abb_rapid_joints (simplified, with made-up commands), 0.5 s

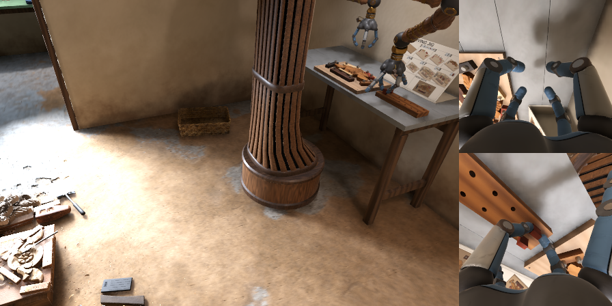R joints 66 87 -136 126 56 -57 -20, 428 -328 56, -1 1 -100, -2 100 1, 22, tips 0 -20 179, 145 0 158, 0 22 179, -145 0 158. L joints 44 71 -99 95 70 -83 -80, 687 193 142, 0 0 -100, 70 71 0, 67, tips 0 43 179, 43 0 179, 0 -44 179, -44 0 179. Torso joints 464. Base. Camera -1059 -1568 808, 31 75 -58, 93 -37 1
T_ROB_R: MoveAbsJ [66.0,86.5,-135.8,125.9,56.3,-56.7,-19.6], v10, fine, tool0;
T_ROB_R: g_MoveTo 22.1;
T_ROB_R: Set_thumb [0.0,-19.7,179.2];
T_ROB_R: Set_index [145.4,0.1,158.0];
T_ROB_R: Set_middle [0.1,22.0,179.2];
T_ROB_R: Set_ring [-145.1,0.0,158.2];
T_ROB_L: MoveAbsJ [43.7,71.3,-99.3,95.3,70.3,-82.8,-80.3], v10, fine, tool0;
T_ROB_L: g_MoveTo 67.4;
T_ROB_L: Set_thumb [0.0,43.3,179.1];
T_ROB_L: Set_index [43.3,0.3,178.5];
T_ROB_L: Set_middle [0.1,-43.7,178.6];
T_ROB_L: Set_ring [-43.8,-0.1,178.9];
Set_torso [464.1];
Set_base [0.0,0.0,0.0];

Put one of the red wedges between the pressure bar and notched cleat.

T_ROB_R: MoveAbsJ [65.7,87.8,-135.6,126.7,57.1,-56.4,-19.1], v20, fine, tool0;
T_ROB_R: g_MoveTo 4.6;
T_ROB_R: Set_thumb [0.0,3.3,164.2];
T_ROB_R: Set_index [130.3,0.1,169.5];
T_ROB_R: Set_middle [0.1,-10.0,157.2];
T_ROB_R: Set_ring [-129.6,0.0,169.0];
T_ROB_L: MoveAbsJ [43.7,71.3,-99.3,95.2,70.2,-82.8,-80.3], v10, fine, tool0;
T_ROB_L: Set_thumb [0.0,43.4,179.1];
T_ROB_L: Set_index [43.4,0.4,178.5];
T_ROB_L: Set_middle [0.1,-43.8,178.6];
T_ROB_L: Set_ring [-43.2,-0.3,178.8];
